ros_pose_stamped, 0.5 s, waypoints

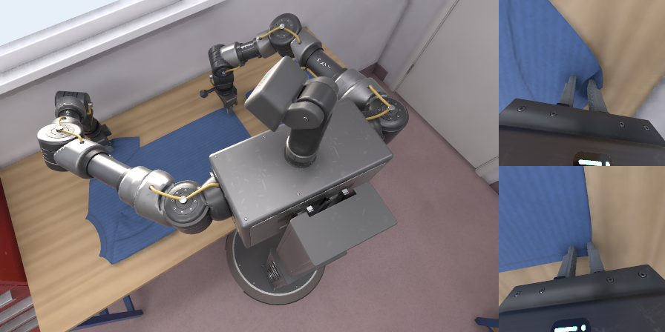R 549 -8 15, 0 0 -100, 99 10 0, 21. L 592 500 14, 1 0 -100, 100 10 1, 23. Base. Camera -152 202 1021, 38 -16 -91, -43 -90 -2
right_pose: {position: {x: 0.5495, y: -0.0077, z: 0.0145}, orientation: {x: 0.670, y: 0.742, z: 0.001, w: 0.000}}
right_gripper: {position: 0.0212}
left_pose: {position: {x: 0.5922, y: 0.4997, z: 0.0143}, orientation: {x: 0.671, y: 0.741, z: 0.004, w: 0.003}}
left_gripper: {position: 0.0228}
base: {forward: 0.0000, left: 0.0000, turn_left: 0.000}

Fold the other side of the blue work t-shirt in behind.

right_pose: {position: {x: 0.5450, y: -0.0076, z: 0.0114}, orientation: {x: 0.670, y: 0.743, z: 0.000, w: 0.000}}
right_gripper: {position: 0.0110}
left_pose: {position: {x: 0.5868, y: 0.5002, z: 0.0100}, orientation: {x: 0.672, y: 0.741, z: 0.002, w: 0.000}}
left_gripper: {position: 0.0125}
base: {forward: 0.0003, left: 0.0000, turn_left: 0.000}
